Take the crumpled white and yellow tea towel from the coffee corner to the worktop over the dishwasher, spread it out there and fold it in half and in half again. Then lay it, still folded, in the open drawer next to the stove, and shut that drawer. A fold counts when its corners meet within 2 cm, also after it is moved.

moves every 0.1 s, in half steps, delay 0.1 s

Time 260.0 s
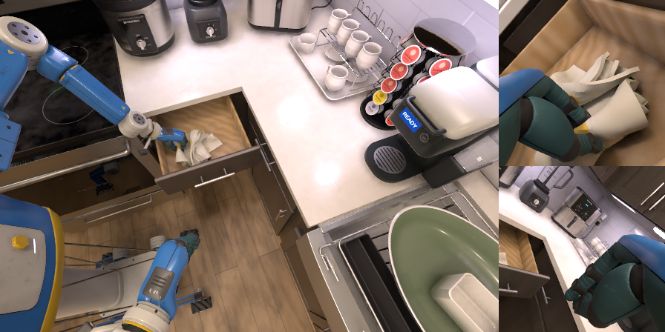C564 R468622264513591540528458586000t509543621i522546624m503552626e448610144 L427706372501600500406501465005t515470626i521449626m504450627e350597385

hold
Rt499500500
Lt505456479i496527485
L500498500499500502500t503467487i498517492m501507495
L502498501500500504500t501490496i499497498m500489499
L503498499t500506499i500482500m500477501
L503498499500500504500t500509499i500480500m500482499
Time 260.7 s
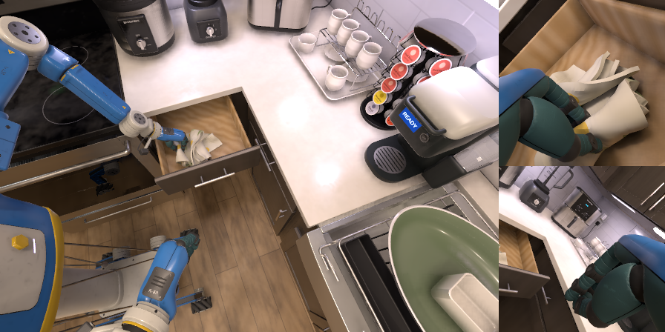C564 R468622264513591540528458586000t509543621i522546624m503552626e448610144 L427706372500600500406499465007t515469625i521447626m504447626e350597385

L503498499498500503500t500511499i500482498m500484498
L503498499498500503500t500508499i500491499m500495498
L500500500498500503500t500502500i500499500m500499500
L502498501500500504500
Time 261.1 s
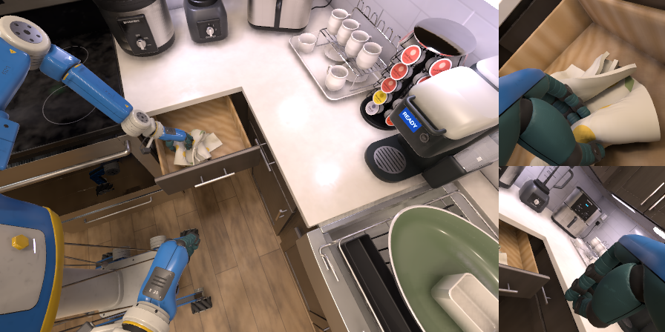C564 R468622264513591540528458586000t509543621i522546624m503552626e448610144 L428706372497600498406497465037t515479624i521426625m504427625e352597385

L503498499500500504500t500492500i500501500m500501500
L503498499t501484498i500506499m500503499
L503498499498500503500t501481496i500508498m500504498
Lt501489498i500505499m500503499
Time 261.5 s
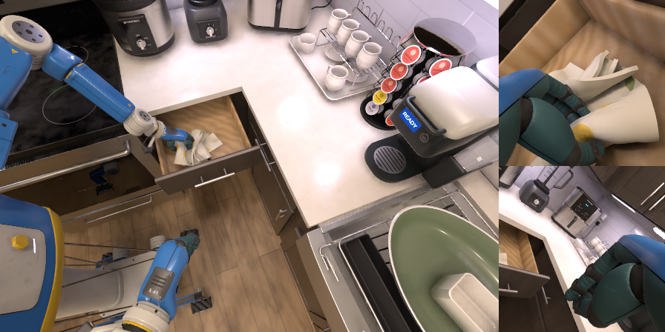C564 R468622264513591540528458586000t509543621i522546624m503552626e448610144 L429706372494600498406494465030t515473624i521428625m504429625e353597385

L501498498499500502500t500497500m500502500
Lt500502501i500499501
Lt500503501m500500501
Lm500500501
